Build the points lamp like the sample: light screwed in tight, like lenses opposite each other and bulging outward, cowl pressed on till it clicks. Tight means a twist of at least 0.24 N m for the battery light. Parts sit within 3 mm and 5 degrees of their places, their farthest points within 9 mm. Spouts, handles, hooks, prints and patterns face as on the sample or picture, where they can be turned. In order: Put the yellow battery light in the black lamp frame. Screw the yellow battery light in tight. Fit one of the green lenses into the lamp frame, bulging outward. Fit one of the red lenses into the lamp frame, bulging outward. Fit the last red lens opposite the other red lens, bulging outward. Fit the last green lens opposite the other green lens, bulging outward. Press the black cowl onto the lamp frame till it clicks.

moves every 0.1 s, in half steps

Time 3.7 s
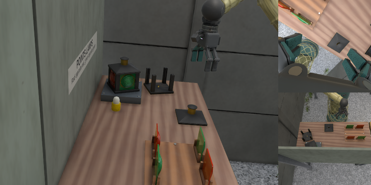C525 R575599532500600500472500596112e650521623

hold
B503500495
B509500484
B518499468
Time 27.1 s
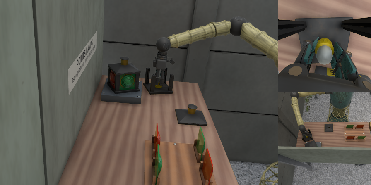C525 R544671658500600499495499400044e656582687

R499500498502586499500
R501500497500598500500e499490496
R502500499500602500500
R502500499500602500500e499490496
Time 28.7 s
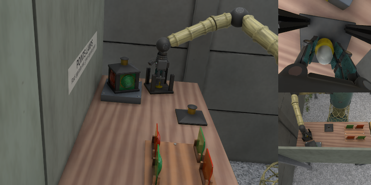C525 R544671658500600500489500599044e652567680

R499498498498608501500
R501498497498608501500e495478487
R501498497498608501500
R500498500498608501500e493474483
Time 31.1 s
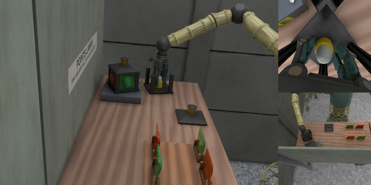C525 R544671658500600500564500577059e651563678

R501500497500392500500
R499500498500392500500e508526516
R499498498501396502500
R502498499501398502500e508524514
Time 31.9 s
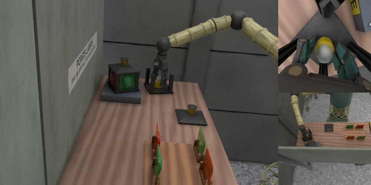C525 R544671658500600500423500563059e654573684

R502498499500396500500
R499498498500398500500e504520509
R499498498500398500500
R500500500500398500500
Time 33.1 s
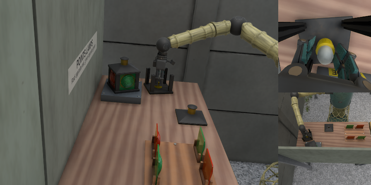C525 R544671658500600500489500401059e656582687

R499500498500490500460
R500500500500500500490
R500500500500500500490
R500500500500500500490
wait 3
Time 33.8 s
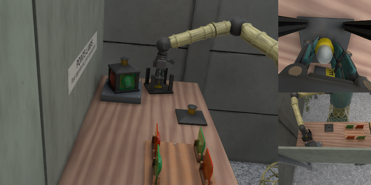C525 R544671658500600500499500400044e656583688

R500508500500516500500
R500512500500536500500
R500514500500556500500
R500514500500574500500
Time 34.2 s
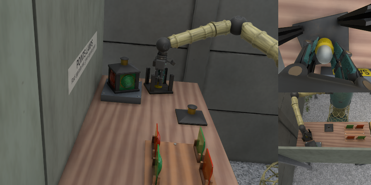C525 R544671658500600500468500405044e656581687

R500514500500590500500e499496498
R500514500500598500500e499498498
R500514500498602501500e499496498
R501514502498604501500e499490496
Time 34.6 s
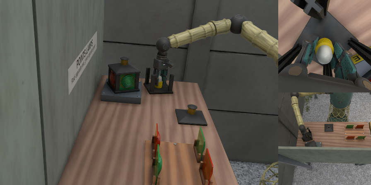C525 R544671658500600500413500450044e655579686

R501514502498604501500e499490496
R501514502500606500500e499492496
R501514502500604500500e499492496
R501514502498604501500e499490496
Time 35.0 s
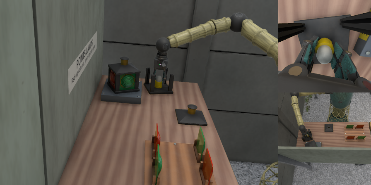C525 R544671658501600500403501525044e654576685

R503514501500604500500e498486494
R503514501500604500500e498486494
R503514501500604500500e497486493
R503514501500604500500e497486493
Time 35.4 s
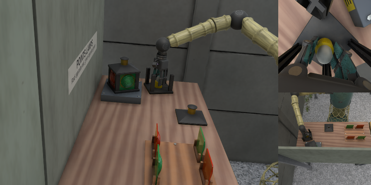C525 R544671658500600500448500585044e653572683

R503514501500606500500e496482491
R503514501500604500500e496482491
R502514499500594500500e496484491
R502514499500568500500e498490494
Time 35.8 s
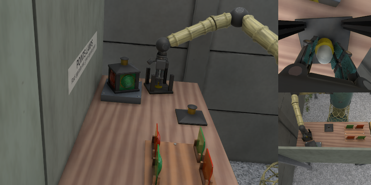C525 R544671658500600500515500599044e652568681

R504514499500546500500
R504514499500538500500
R502514499500536500500
R502514499500536500500
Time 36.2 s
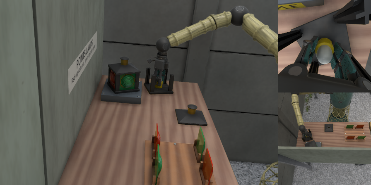C525 R544671658500600500539500592044e651566679

R502514499500546500500e499496496
R502514499500572500500e495492493
R502514499500596500500e492480486
R501514497500608500500e487474479
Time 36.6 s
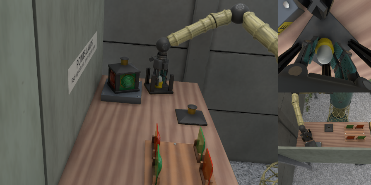C525 R544671658500600500585500553044e650562677

R501514497500610500500e487472477
R501514497500608500500e486470475
R500514500500610500500e485468472
R499514498500610500500e483468468
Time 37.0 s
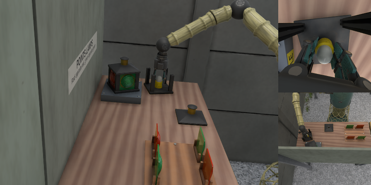C525 R544671658500600500597500475044e648555672

R499512498500600500500e483470468
R499506498500574500500e490474476
R500500500501546502500
R500500500501522502500
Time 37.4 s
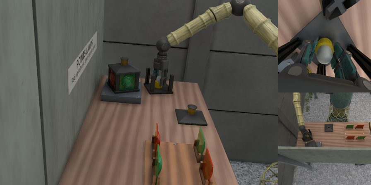C525 R544671658500600500574500433044e645550666

hold
hold
hold
R498498501500470500515
R500498500500438500500e511522523
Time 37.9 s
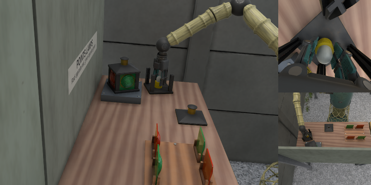C525 R544671658501600500579500439045e645550667

R500498500501416502500
R502500499501404502500e517534532
R501500497500396500500
R499500498500396500500e514536529
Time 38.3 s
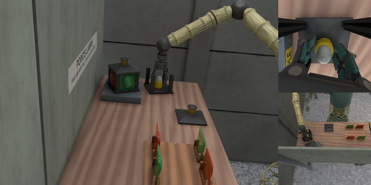C525 R544671658500600500600500494059e649557673

R499498498500396500500
R501500497502396499500e509532522
R499500498500398500500
R500500500500398500500e510530520
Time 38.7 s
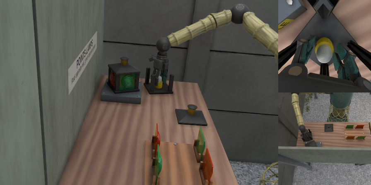C525 R544671658500600500568500573059e651563678

R500500500500396500500
R502500499500396500500e508526516
R501500497500396500500
R501500497501396502500e508524514
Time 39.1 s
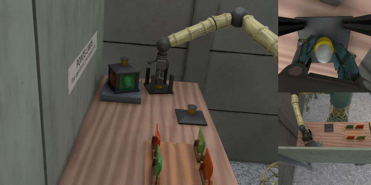C525 R544671658500600499507500600059e653569681

R499500498501396502500
R500500500502398499500e504522511
R499498498502396499500
R501500497500396500500e504520509
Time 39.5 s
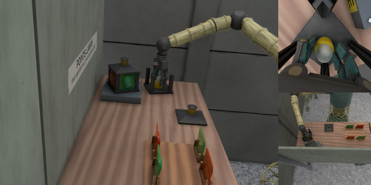C525 R544671658500600500434500575059e654573684

R501500497500396500500
R502500499500398500500e506518509
R500500500500398500500
R499500498500396500500e503518507
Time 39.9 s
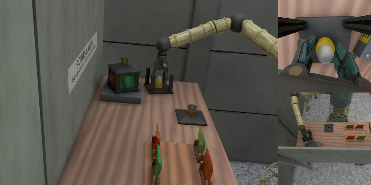C525 R544671658500600500400500498059e655577685

R499498498500396500500
R502500499500396500500e505516507
R501500497501396502500
R499500498501398502500e505514507
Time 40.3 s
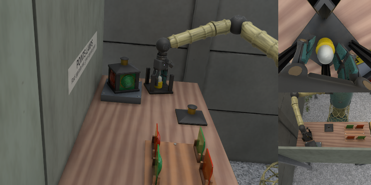C525 R544671658500600500430500428059e656580687

R499498498500408500500
R502500499500426500460
R502500499500456500460
R500498500500484500460
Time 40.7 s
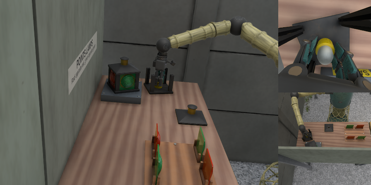C525 R544671658500600500476500403049e656582687

R499498498502498499460
R499498498502502499490
R499498498500502500490
R499498498502500499490e501506502
